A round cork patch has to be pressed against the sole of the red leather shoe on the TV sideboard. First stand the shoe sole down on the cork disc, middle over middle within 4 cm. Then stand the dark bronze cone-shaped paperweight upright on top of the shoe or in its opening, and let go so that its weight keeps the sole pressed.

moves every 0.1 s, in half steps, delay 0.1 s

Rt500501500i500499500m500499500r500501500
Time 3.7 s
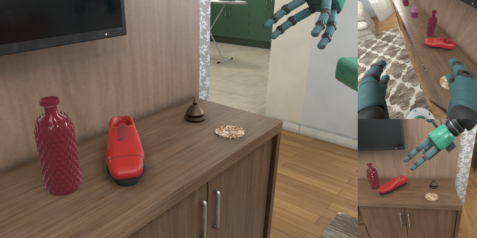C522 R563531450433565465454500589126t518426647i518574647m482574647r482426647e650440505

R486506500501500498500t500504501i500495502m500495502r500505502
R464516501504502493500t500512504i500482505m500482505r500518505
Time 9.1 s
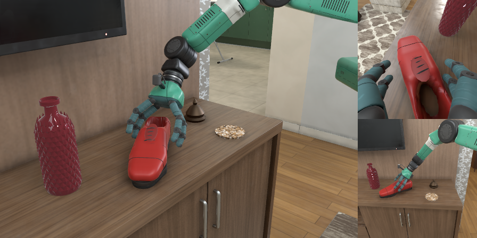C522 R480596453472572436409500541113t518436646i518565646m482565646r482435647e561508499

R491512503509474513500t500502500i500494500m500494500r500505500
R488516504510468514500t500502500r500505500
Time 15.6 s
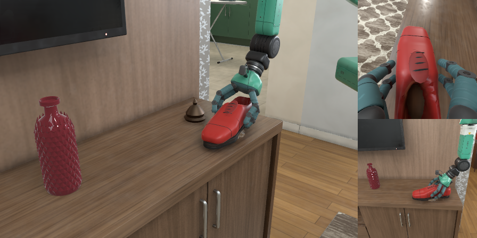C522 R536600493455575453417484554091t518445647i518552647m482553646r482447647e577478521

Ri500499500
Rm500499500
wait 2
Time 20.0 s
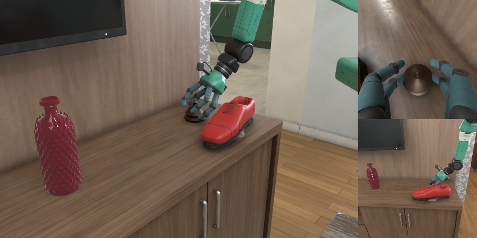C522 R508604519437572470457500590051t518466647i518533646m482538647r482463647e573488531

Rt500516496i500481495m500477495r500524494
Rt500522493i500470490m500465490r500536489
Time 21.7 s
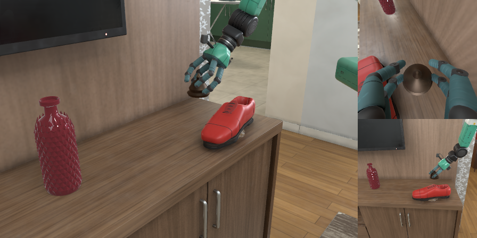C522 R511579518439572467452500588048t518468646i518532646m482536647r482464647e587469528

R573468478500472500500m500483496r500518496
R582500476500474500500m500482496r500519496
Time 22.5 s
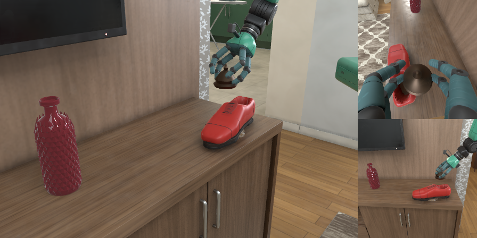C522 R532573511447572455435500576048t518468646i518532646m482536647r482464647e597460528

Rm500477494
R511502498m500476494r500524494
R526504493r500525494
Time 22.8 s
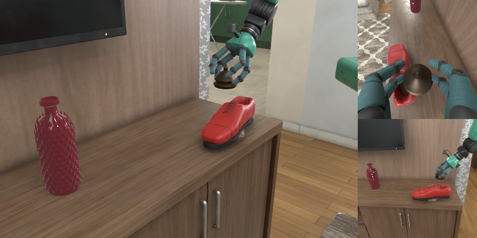C522 R532573511447572455435500576048t518468646i518532646m482536647r482464647e597460528

R545510486m500475493
R559520483m500474493r500526493
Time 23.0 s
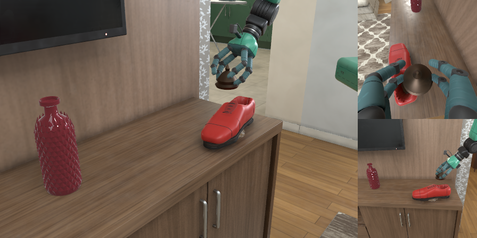C522 R534573511447572455435500576048t518468646i518532646m482536647r482464647e598460528

R556532484501502498500
R538536489m500473492r500527493
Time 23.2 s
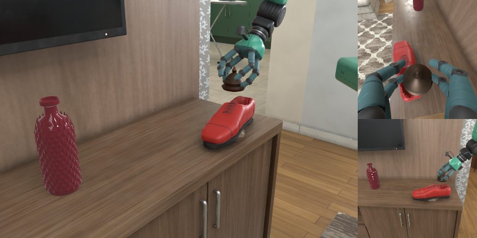C522 R540575509447572455435500576048t518468646i518532646m482536647r482464647e598460528

R520534494m500472492
R507526500r500528492
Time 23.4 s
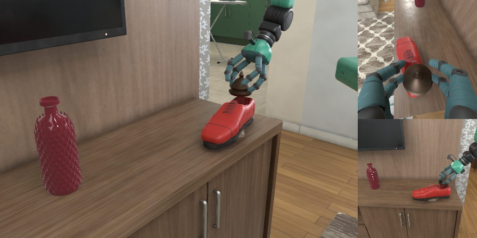C522 R544579507447572455436500577048t518468646i518532646m482536647r482464647e597461528

R502518501m500471492r500529492
Rr500530492
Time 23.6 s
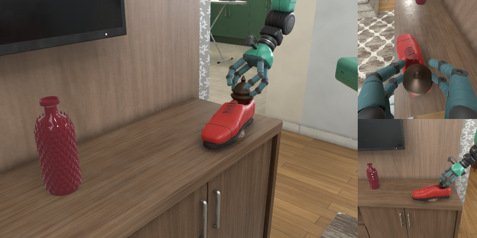C522 R545582507447572455436500577048t518468646i518532646m482536647r482464647e595463529

Rm500470491
Rr500531491
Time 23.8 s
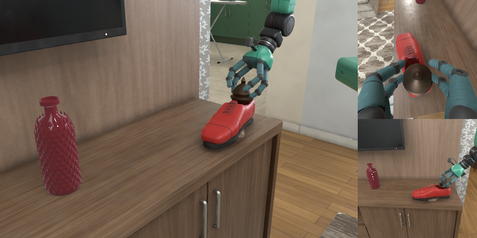C522 R545583507447572455436500576048t518468646i518532646m482536647r482464647e594464530

Rm500469491
Rt500492500i500507500m500475493r500525493
Rt500481500i500519500m500487497r500513497
Rm500490498r500510498
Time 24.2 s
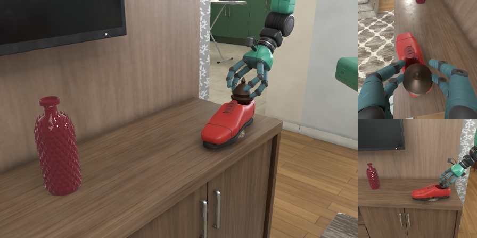C522 R545583507447572455436500576050t518467646i518533646m482536647r482464647e594464530

Rt500489500m500493498r500507499
Ri500505500m500495499r500504499
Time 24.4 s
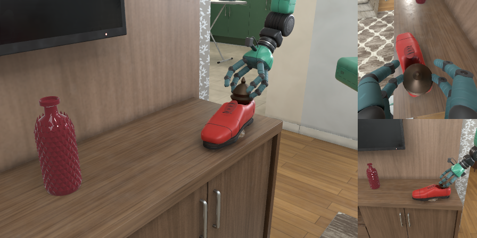C522 R545583507447572455436500576077t518453647i518546647m482537647r482464646e594464530

Rm500498499r500502500
Rm500501500r500499500
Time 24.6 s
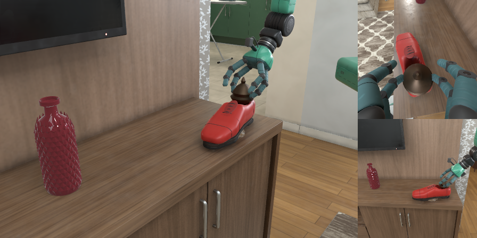C522 R545583507447572455436500576086t518449647i518551646m482538646r482463646e594464530

Rm500503500r500497500
Rm500505500r500494500
Rm500507500r500491500
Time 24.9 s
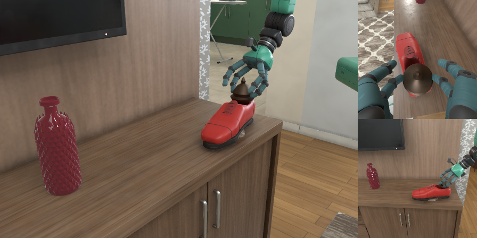C522 R545583507447572455436500576086t518449647i518551646m482539646r482461646e594464530

Rm500509500r500490500
Rm500508500r500492500
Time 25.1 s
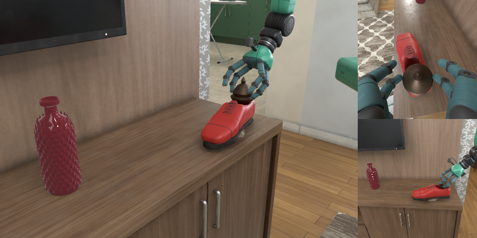C522 R545583507447572455436500576086t518449647i518551646m482544646r482456647e594464530

Rm500506500r500495500
Rr500497500
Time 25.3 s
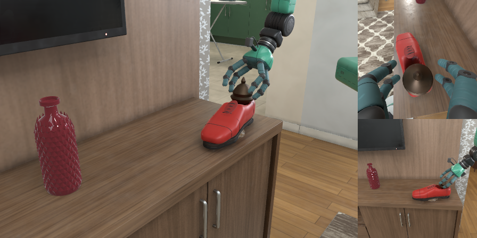C522 R545583507447572455436500576086t518449647i518551646m482548646r482451647e594464530

hold
hold
R502496501
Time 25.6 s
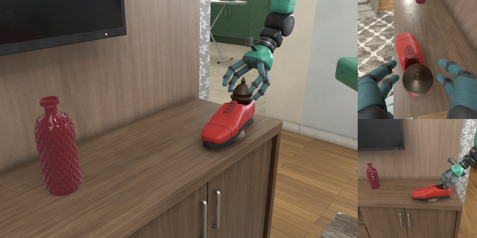C522 R545583507447572455436500576086t518449647i518551646m482550646r482449647e594464530

R507480504
R512458510
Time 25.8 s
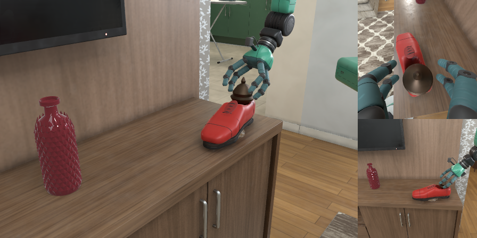C522 R545582508447572455436500576086t518449647i518551646m482551646r482449647e594463530

R528434523
R542420534
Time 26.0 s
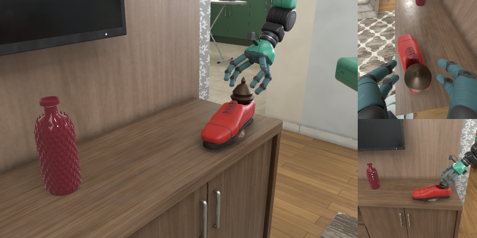C522 R547577509447572455436500576086t518449647i518551646m482551646r482449647e598460529

R552418545
R553428546
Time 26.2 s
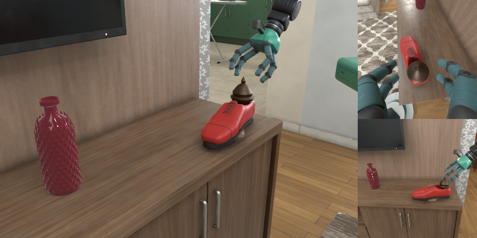C522 R552568513447572456436500577086t518449647i518551646m482551646r482449647e607454529

R544446538
R532464528
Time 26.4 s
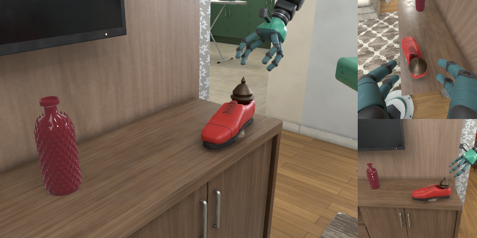C522 R557561518447572456436500577086t518449647i518551646m482551646r482449647e617449528

R517482514
hold
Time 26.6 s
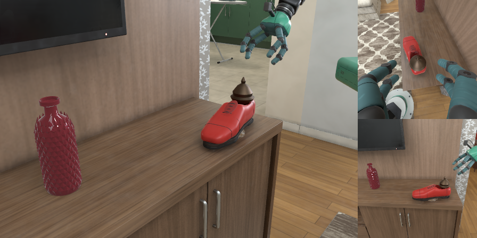C522 R560558520447572455436500577086t518449647i518551646m482551646r482449647e623447528

hold
hold
